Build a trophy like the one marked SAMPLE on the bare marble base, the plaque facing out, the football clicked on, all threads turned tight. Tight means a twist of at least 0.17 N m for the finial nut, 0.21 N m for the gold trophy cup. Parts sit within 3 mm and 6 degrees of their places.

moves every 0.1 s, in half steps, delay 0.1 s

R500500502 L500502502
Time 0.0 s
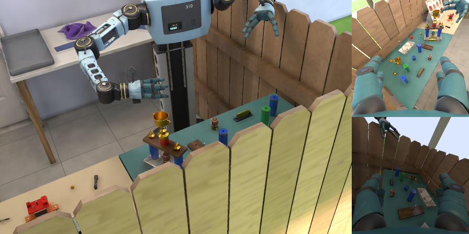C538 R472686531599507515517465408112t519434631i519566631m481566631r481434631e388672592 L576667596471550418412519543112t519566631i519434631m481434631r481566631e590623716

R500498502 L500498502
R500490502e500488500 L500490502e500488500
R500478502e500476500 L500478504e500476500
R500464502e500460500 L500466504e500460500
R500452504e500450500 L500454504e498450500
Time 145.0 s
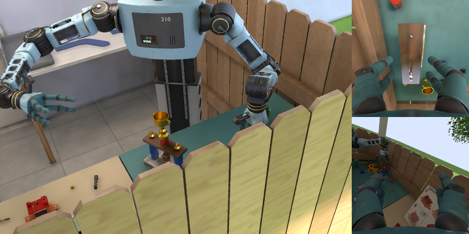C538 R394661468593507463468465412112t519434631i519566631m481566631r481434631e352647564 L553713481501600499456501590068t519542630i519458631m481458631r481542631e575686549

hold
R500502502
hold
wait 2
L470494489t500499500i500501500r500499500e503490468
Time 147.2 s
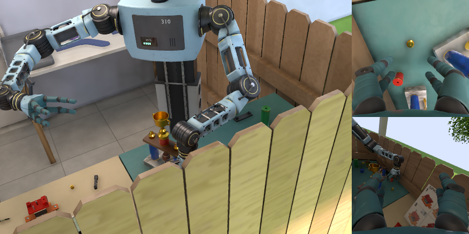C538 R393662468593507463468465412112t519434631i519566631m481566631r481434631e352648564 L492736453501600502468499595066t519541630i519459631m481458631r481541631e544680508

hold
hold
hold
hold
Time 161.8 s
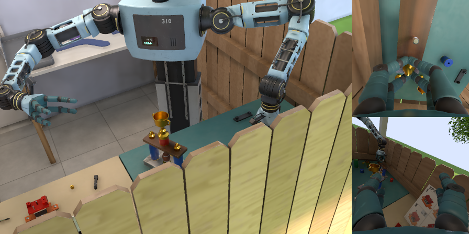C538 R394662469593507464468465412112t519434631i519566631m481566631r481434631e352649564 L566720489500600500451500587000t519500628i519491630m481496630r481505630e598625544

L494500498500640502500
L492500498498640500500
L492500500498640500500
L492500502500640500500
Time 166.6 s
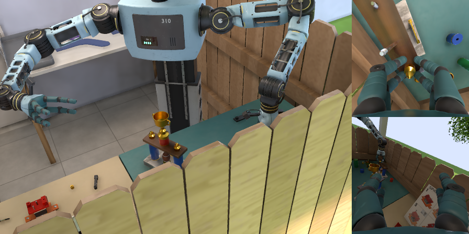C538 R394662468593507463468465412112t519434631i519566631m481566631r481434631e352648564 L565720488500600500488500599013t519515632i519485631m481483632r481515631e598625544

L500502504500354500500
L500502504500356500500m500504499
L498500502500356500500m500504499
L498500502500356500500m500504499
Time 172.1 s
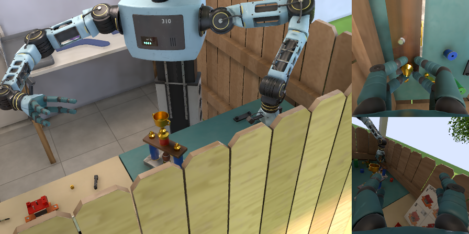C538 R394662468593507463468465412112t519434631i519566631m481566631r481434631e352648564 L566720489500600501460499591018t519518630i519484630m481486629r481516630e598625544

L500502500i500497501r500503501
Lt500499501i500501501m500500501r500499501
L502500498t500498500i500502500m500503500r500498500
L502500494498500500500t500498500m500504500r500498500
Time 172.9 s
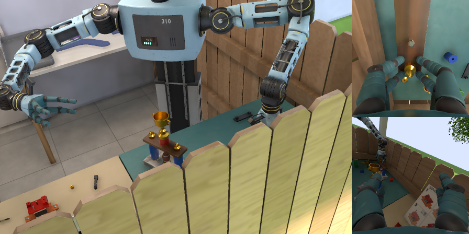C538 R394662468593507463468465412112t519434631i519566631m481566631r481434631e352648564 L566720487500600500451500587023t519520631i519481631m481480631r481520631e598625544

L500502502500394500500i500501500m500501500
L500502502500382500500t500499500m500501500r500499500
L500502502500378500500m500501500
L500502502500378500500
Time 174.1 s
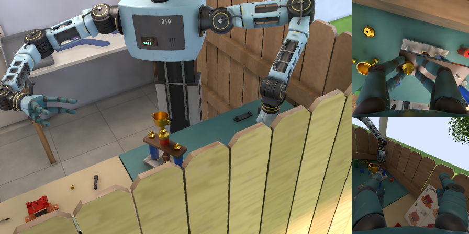C538 R394662468593507463468465412112t519434631i519566631m481566631r481434631e352648564 L566720487500600500424500435020t519518631i519482631m481482631r481518631e598626544

hold
hold
L504502502t500496500i500506500m500505500r500495500
L506502504
Lt500496500i500506500m500505500r500495500
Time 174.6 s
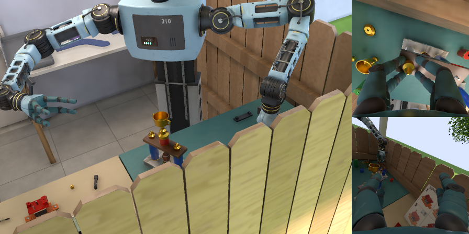C538 R394662468593507463468465412112t519434631i519566631m481566631r481434631e352648564 L566720487500600500425500433016t519516631i519484631m481484631r481516631e598626544

Lt500496500i500506500m500505500r500495500
Lt500496500i500506500m500505500r500495500
L500500502500506500500t500496500i500506500m500505500r500495500
L500500502500542500500t500496500i500506500m500505500r500495500
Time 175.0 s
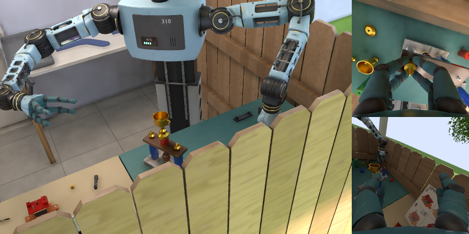C538 R394662468593507463468465412112t519434631i519566631m481566631r481434631e352648564 L567720487500600500425500434004t519511631i519491631m481490631r481510631e598625544

L500500502500584500500t500496500m500505500r500495500
L500502502500618500500t500496501m500504500r500496500
L500502502500632500500t500499500i500503499m500502499r500498499
L500502502500636500500t500491496i500516492m500515493r500484493
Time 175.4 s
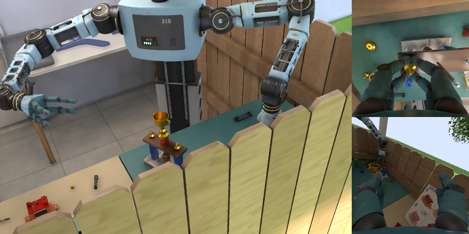C538 R394662468593507463468465412112t519434631i519566631m481566631r481434631e352648564 L567720488500600500404500474000t519507632i519494632m481493632r481507632e598625544

L500502500500638500500t500479487i500532478m500532479r500468478
L500502500500638500500t500470478i500543461m500542462r500457462
L500502500500638502500t500470477i500543459m500542460r500457459
L500500500500638502500t500471479m500540462r500459461
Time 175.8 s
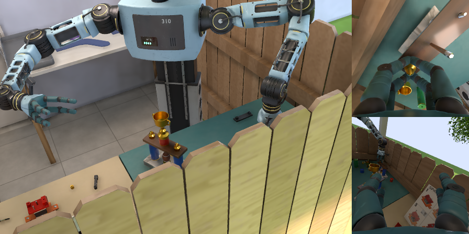C538 R394662469593507463468465412112t519434631i519566631m481566631r481434631e352648564 L567720488501600500413501549000t519505629i519496631m481497630r481503630e598625544

L500500500500638500500
L500500500500638500500
L500502500500638500500
L500502500500638500500r500458460
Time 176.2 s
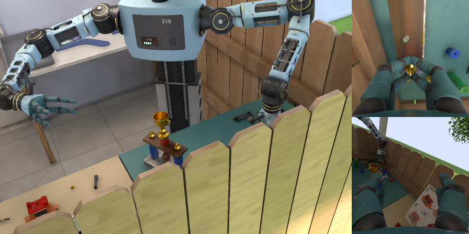C538 R394662468593507463468465412112t519434631i519566631m481566631r481434631e352648564 L567720488500600500472500596000t519504629i519496631m481497630r481504631e598624544

L500502500500638500500
L500500502500638500500
L500500502500638500500
L500502502500640500500
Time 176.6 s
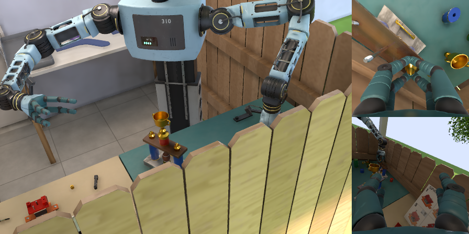C538 R394662468593507463468465412112t519434631i519566631m481566631r481434631e352648564 L567720487500600500548500588000t519504629i519496631m481497630r481505631e598624544

L500502502500640500500
L500500502500638500500
L500500502500638500500
L500502502500638500500
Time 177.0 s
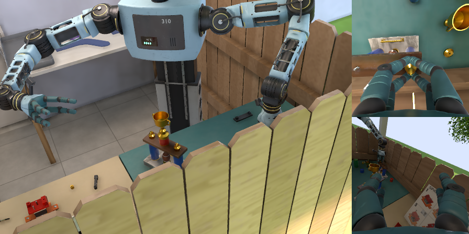C538 R394662468593507463468465412112t519434631i519566631m481566631r481434631e352648564 L567720488500600500596500528000t519504629i519496631m481497630r481505631e598624544

L500502500500638500500
L500500500500638500500e502504504
L500500500500638500500
L500500500498638500500
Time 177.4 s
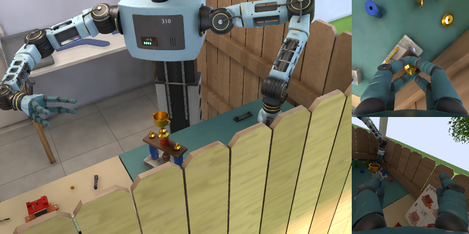C538 R394662469593507463468465412112t519434631i519566631m481566631r481434631e352648564 L567720488500600500588500452000t519504629i519496631m481497630r481505631e598624544

L500502500498638500500
L500500500498638500500m500541461
L500500500500638498500
L500500500500638498500
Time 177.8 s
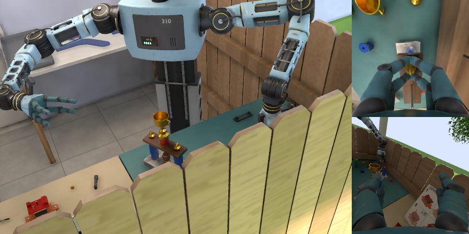C538 R394662468593507463468465412112t519434631i519566631m481566631r481434631e352648564 L567720488499600500529500404000t519504629i519495631m481497630r481505631e598624544

L500502502500632500500
L500502502500596500500
hold
Lt500475482
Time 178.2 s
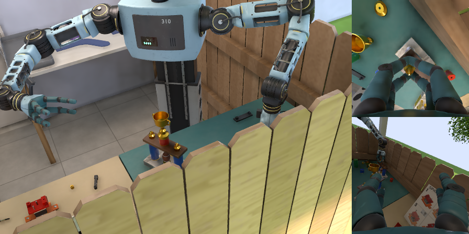C538 R394662468593507463468465412112t519434631i519566631m481566631r481434631e352648564 L567720487500600500464500407000t519501627i519496631m481497630r481505631e598624544

hold
hold
hold
L500502502500486500500t500478485i500540463m500538466r500460464
L500502502500464500500t500491495i500524482m500522485r500476483
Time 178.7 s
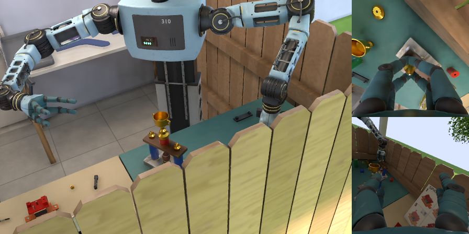C538 R394662468593507463468465412112t519434631i519566631m481566631r481434631e352648564 L567720487500600500460500409000t519501627i519495632m481497630r481505631e598624544

L500502502498428500500t500507502i500501496m500498498r500499497
L500502502498394500500t500513504i500492499m500489501r500509500
L500502504500370500500m500490501
L500502502500360500500i500493500
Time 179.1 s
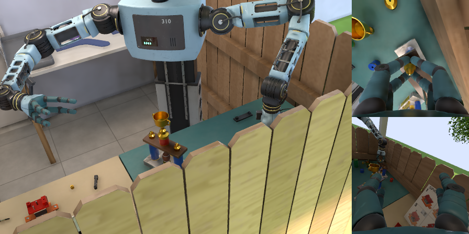C538 R394662468593507463468465412112t519434631i519566631m481566631r481434631e352648564 L567720487500600500500500400003t519510630i519490631m481491630r481510631e598624544

L500502502500356500500
L500502502500356500500
L500502502500356500500
L500502502500356500500
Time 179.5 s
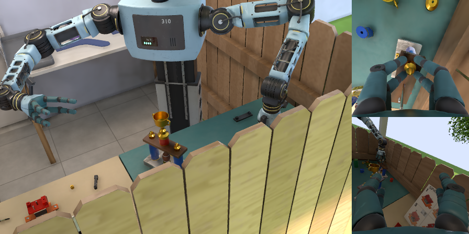C538 R394662468593507463468465412112t519434631i519566631m481566631r481434631e352648564 L567720487500600500573500431013t519514631i519485631m481486631r481515631e598624544

L500502502500356500500
L500500502498356500500
L500500502498356500500
L500500502498354500500
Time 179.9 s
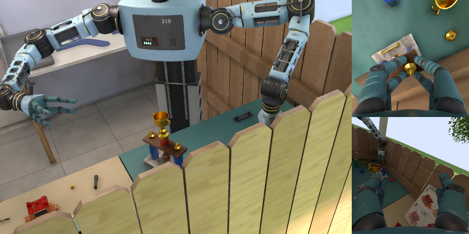C538 R394662468593507463468465412112t519434631i519566631m481566631r481434631e352648564 L567720487500600500600500506013t519514631i519485631m481485631r481515631e598624544

L500502502500354502500
L500502502500354502500
L500502502500356502500
L500502502500356500500
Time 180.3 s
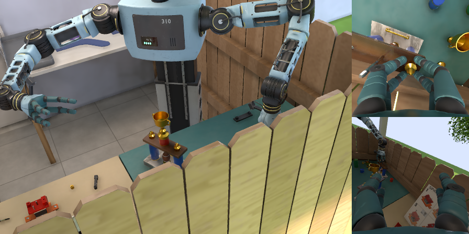C538 R394662468593507463468465412112t519434631i519566631m481566631r481434631e352648564 L567720487500600500563500577013t519514631i519485631m481485631r481515631e598624544

L500502502500356500500
L500502502500356500500
L500502502498356500500
L500502502498356500500
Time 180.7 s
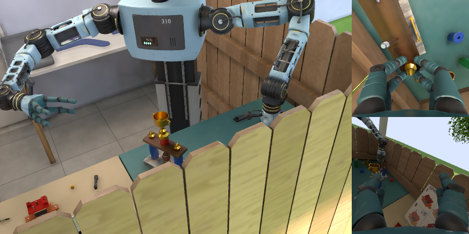C538 R394662468593507463468465412112t519434631i519566631m481566631r481434631e352648564 L567720487500600500487500599013t519514631i519485631m481485631r481515631e598624544

L500500502500356500500
L500500502500354500500
L500500502500354500500
L500502502500356500500
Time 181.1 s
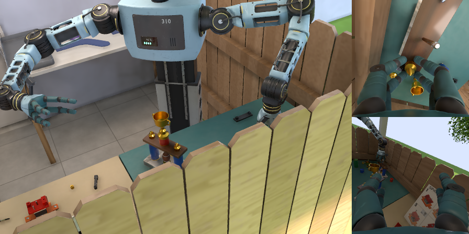C538 R394662468593507463468465412112t519434631i519566631m481566631r481434631e352648564 L567720487500600500419500558013t519514631i519485631m481485631r481515631e598624544

L500502502498356500500
L500502502498356500500e502506506
L500502502500356500500
L500502502500362500500
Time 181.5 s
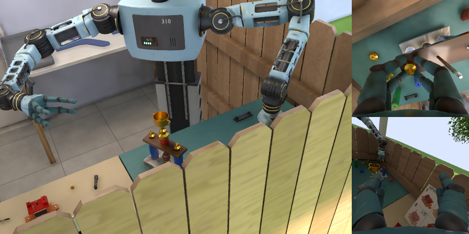C538 R394662468593507463468465412112t519434631i519566631m481566631r481434631e352648564 L567720487500600500402500481013t519514631i519485631m481485631r481515631e598625544

L500502502500400500500
hold
hold
L500500502500494500500
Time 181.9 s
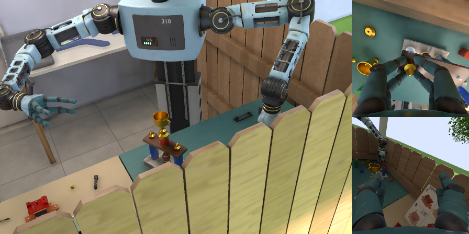C538 R394662468593507463468465412112t519434631i519566631m481566631r481434631e352648564 L567720487500600500425500434013t519514631i519485631m481485631r481515631e598625545

hold
hold
L500502502t500494500i500504500m500505500r500494500
hold
Lt500494500i500504501m500505500r500494500
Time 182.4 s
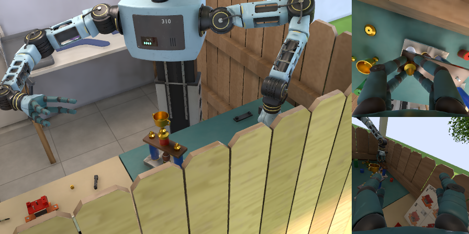C538 R394662468593507463468465412112t519434631i519566631m481566631r481434631e352648564 L567720487500600500426500433011t519513632i519486631m481486631r481514631e598625545

Lt500494500i500504501m500506500r500494500
Li500505500m500506500r500495500
Li500506500
L500502502500524500500t500495498i500508497m500507497r500492497
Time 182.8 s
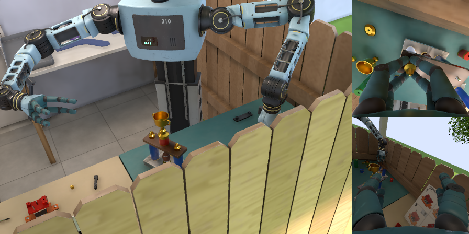C538 R394662468593507463468465412112t519434631i519566631m481566631r481434631e352648564 L567720487500600500426500433000t519505632i519491632m481492632r481507632e598626545

L500502502500564500500t500489494i500517491m500517491r500482491
L500502502500602500500t500487493i500520489m500520489r500479489
L500500502500626500500t499482489i500528482m500528482r500472481
L500500502500634500500t499477485i500534475m500533475r500466474
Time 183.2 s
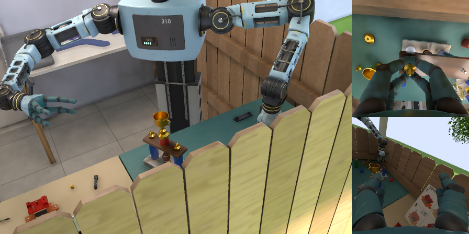C538 R394662468593507463468465412112t519434631i519566631m481566631r481434631e352648564 L567720487500600500410500456000t519504631i519493631m481494631r481505632e598626544

L502500502500638500500t500475482i500538470m500537470r500462468
L502500500500638500500t500472479i500541463m500541463r500458462
L502500500500638500500t500471478i500543461m500542461r500457460
L500502500500638500500
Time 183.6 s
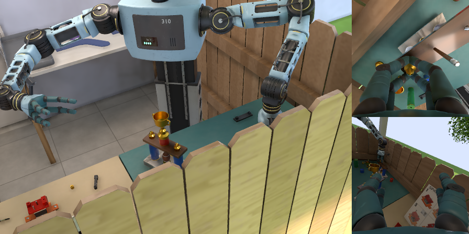C538 R394662468593507463468465412112t519434631i519566631m481566631r481434631e352648564 L567720488500600500405500530000t519502630i519493631m481496631r481505631e598625544

L500502500500638500500
L500502500500638500500
L500500500500638500500
L500500500500638502500
